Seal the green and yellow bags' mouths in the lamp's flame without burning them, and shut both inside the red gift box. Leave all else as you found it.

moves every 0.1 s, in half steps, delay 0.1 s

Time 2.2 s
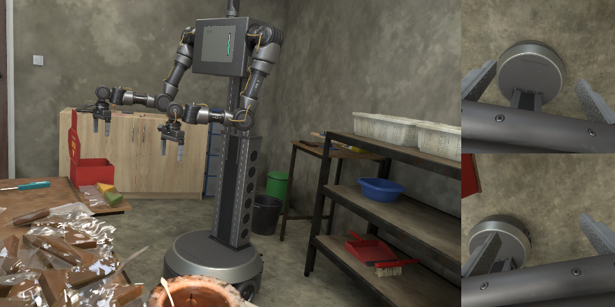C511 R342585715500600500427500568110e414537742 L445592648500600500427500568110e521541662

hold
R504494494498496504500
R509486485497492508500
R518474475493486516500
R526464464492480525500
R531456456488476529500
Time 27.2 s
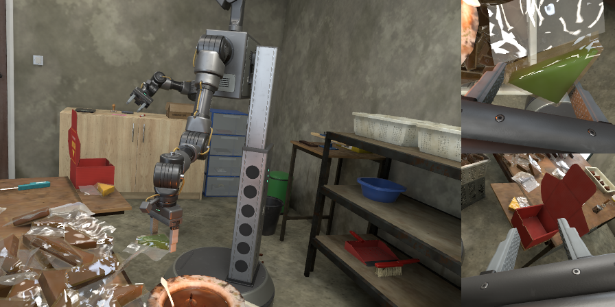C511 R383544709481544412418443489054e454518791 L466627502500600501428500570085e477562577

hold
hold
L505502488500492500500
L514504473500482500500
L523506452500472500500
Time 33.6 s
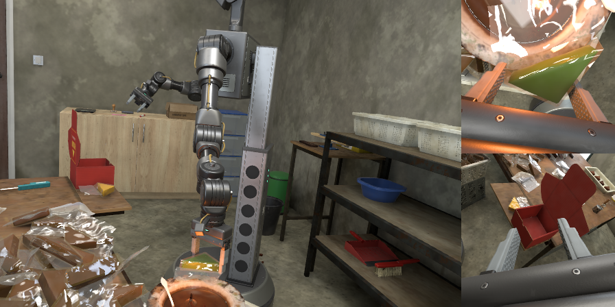C511 R383545709481543412418443489054e454518791 L502631483500600500417500555085e489552556

L514498499500504500500
L514500497
L512498497500504500500
L512498497
L512498499500502500500
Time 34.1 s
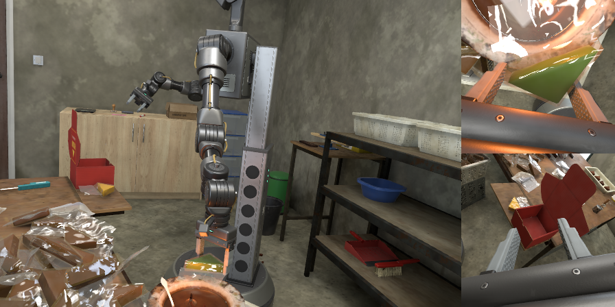C511 R383545709481543412418443489054e454518791 L505631483501600500418500557085e491551555

L512500499500502500500
L514500497500504500500
L514498497
L514498497500504500500
L512498499
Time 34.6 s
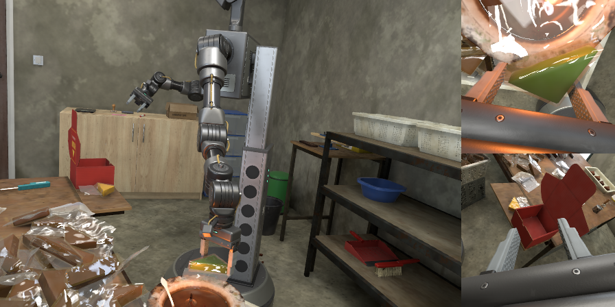C511 R383545709481543412418443489054e454518791 L508631482501600500419500559085e493550554

L512500499
L512500499500502502500
L512500497500504500500
L514498495
L514498495500504500500
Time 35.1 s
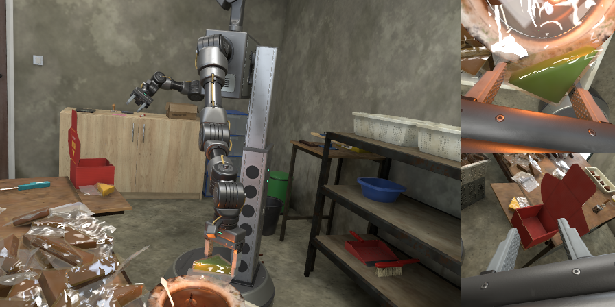C511 R383545709481543412418443489054e454518791 L511631482500600501421500561085e495549553

L512498497
L512498497
L512498497498502500500
L512498497500504500500
L512498497500504500500
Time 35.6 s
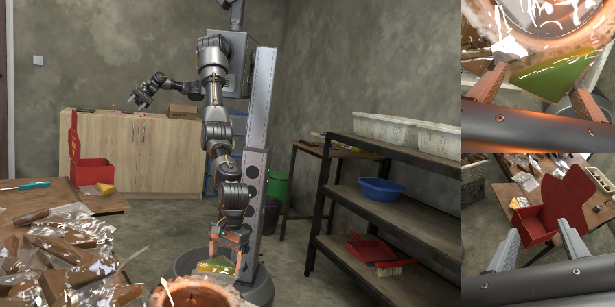C511 R383545709481543412418443489054e454518791 L514631481500600500422500563085e497547551

L514498495
L512500497500502500500
L512500499
L512498501500502500500
L512498503
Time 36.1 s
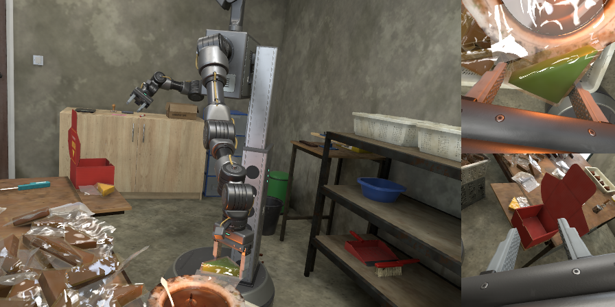C511 R383545709481543412418443489054e454518791 L517631480500600500424500565085e499546549

L513500507
L511500507
L511500507
L506498504
hold
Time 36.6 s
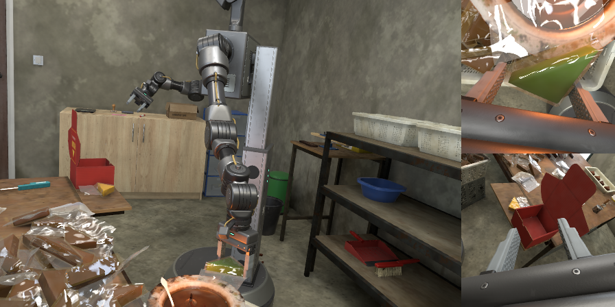C511 R383545709481543412418443489054e454518791 L519631481500600500424500565085e500546550

hold
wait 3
L498498500
hold
hold
hold
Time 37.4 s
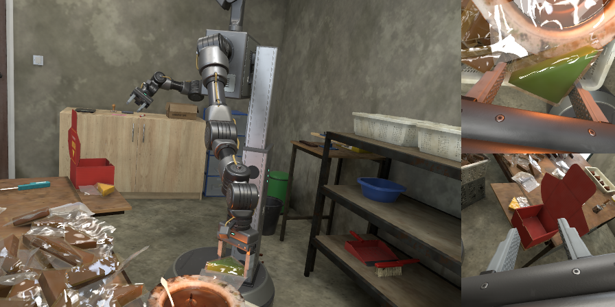C511 R383545709481543412418443489054e454518791 L520630481500600500424500565085e500546551

L483498515500502500500
L464494530500504500500
L437492552500506500500
L420488565500508500500
L409488578500510502500
